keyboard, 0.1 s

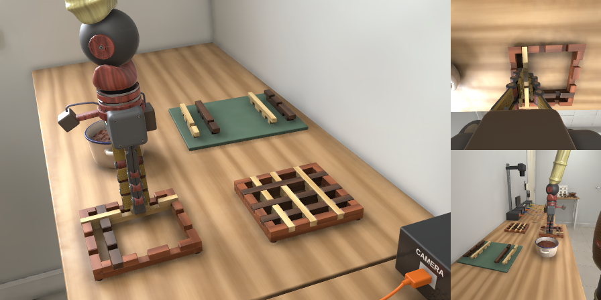R -171 485 738, 1 100 2, 36 2 -93, 10. Base. Camera 524, -2 47 88, 100 5 0

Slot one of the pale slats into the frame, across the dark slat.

> f1 x3
